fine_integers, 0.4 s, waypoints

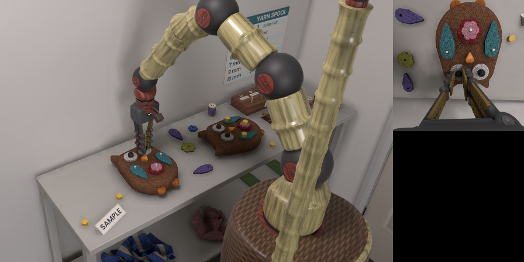R 642 -83 86, 0 0 -100, 18 98 0, 18. Base. Camera -203 863 1085, 45 -67 -59, -80 -59 7
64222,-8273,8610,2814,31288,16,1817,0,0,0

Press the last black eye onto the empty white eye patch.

64144,-8222,8408,2819,31335,50,45,7,-9,0
